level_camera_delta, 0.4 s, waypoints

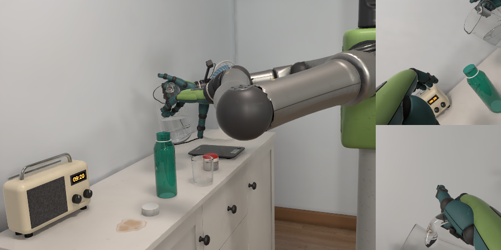R -103 181 1556, -67 24 -70, -74 -28 61, 0, tips 54 100 78, 22 42 69, 5 45 59, -13 44 55, -29 49 72. L -18 223 1163, -36 89 29, 69 46 -56, 96, tips 15 12 123, 21 -106 124, 4 -106 125, -13 -107 122, -28 -104 102. Camera 499, -1 19 98, 100 5 0

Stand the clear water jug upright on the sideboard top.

R496497447528493494500t500500500i501502493m500502497r500501497l500499497 L500500499500500500500t500500500i500500500m500500500r500500500
